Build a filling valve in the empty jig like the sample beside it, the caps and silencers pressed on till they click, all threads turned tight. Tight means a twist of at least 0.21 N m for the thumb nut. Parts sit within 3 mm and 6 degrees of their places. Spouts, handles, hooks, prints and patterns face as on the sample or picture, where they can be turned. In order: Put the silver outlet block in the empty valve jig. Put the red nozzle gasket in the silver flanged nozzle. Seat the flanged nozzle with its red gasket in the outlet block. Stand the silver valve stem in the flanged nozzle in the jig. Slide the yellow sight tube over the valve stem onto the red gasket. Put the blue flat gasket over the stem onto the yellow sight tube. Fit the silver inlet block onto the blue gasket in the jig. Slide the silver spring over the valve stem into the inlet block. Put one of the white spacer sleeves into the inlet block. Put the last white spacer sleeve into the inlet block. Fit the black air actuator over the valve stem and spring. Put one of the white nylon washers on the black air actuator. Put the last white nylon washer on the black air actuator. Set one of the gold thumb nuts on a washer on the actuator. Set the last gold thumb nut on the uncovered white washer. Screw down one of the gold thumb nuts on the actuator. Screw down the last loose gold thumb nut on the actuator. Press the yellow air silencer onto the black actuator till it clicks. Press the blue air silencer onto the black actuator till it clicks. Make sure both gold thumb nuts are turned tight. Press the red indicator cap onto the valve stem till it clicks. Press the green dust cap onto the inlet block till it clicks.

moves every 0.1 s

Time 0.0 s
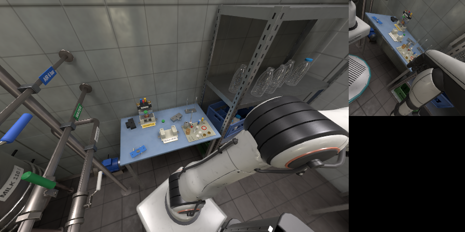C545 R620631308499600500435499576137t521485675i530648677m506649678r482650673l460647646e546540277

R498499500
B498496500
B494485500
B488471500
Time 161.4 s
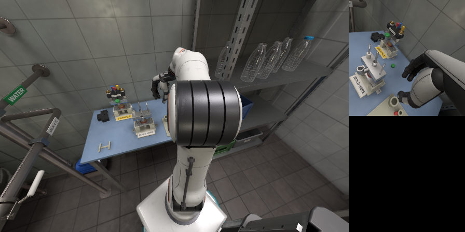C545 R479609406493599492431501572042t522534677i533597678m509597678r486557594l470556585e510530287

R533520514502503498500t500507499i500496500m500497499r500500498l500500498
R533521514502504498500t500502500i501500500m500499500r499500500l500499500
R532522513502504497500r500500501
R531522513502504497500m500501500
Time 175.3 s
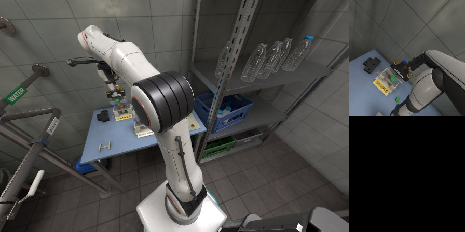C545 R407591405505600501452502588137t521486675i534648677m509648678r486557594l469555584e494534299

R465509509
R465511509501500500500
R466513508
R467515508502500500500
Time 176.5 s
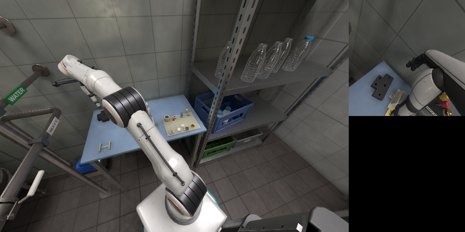C545 R368620416508600503452502588137t521485675i534648677m509648678r486557594l469555584e464555320

R484534505
R487535504
R491536502
R493536501
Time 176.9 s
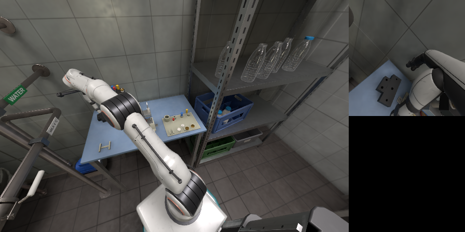C545 R362636417509600503452502588137t521485675i534648677m509648678r486557594l469555584e458562323

R495534501
R498529501
R500525500
R500518500
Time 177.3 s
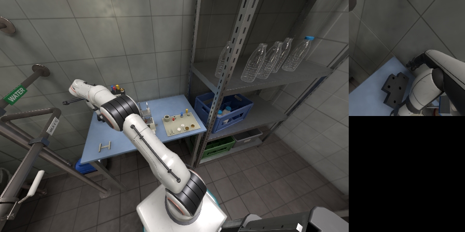C545 R360649418508600503452501588137t521485675i534648677m509648678r486557594l469555584e456565325

R501513500
R501506500
hold
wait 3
R502498500
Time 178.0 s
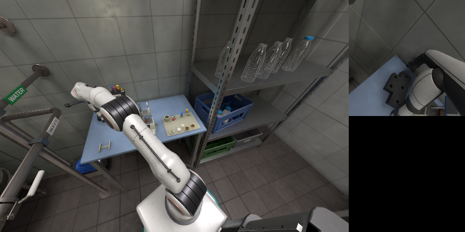C545 R360651418508600503452501588137t521485675i534648677m509648678r486557594l469555584e455566325

hold
R502498500
hold
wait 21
R501500500
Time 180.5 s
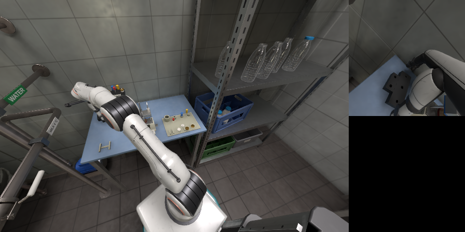C545 R361651418508600503452501588137t521485675i534648677m509648678r486557594l469555584e455566325

R501507499
R500514498
R500515498
R501512500501501500500
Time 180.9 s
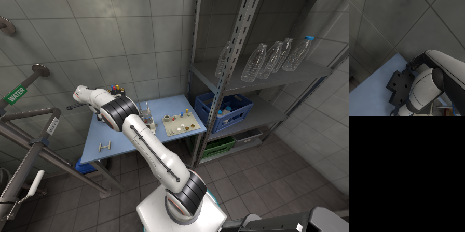C545 R360657417508600504452501588137t521485675i534648677m509648678r486557594l469555584e455567326

R502506500
hold
R501498500
hold
hold
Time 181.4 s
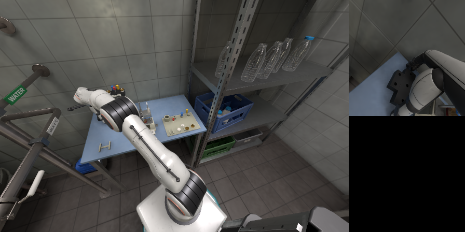C545 R360658417508600504453500588137t521485675i534648677m509648678r486557594l469555584e454567326

hold
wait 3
Rt500510501i500495500m500494500
hold
Rt500509501i500495500m500494500
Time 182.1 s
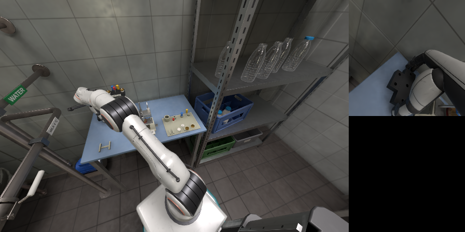C545 R361658417508600504453500588127t521495676i534642678m509643678r486557594l469555584e454567326

Rt500507500i500494500m500494500
Rt500507500i500494500m500494500
Rt500501500i500495500m500494500
Ri500494500m500494500
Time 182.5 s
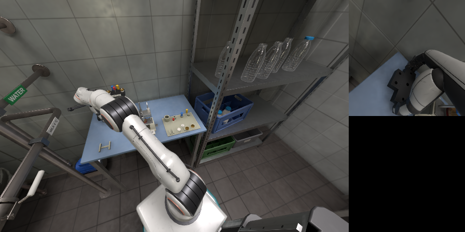C545 R361658417508600504453500588115t521499676i534635678m509636678r486557594l469555584e454567326

Ri500499500m500499500
Rt500513501i500496501m500497500r500500498l501501499
Rt501524501i499492501m500493500r500500496l501501496
Rt501530500i499487501m500488500r500500496
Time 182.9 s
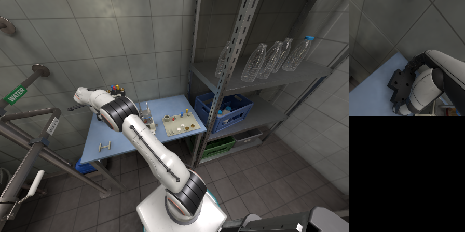C545 R361658417508600504453500588111t521502677i534634678m509634678r486557591l470556582e454567326

Ri499486501m500487500r500500496l501501496
Ri499485501m500486500r500500496l501501496
Rr500500496
Rr499501496l500501497
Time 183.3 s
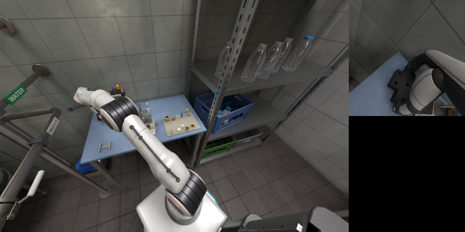C545 R361658417508600504453500588110t521502677i534633678m509634678r486557586l470557577e454567326

Rr499501496l500501497
hold
R501493499r500501496l500501497
R501482499
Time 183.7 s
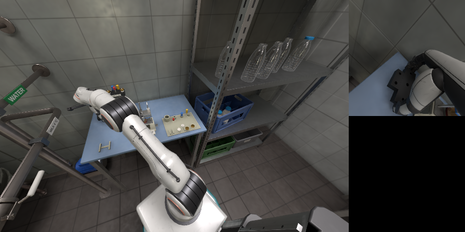C545 R361657417509600504453501588110t522502677i534633678m509634678r486559581l469559574e455567325

R502467500
R503455500r499502499l500501499
R504448499500502500500
R506445498499503500500
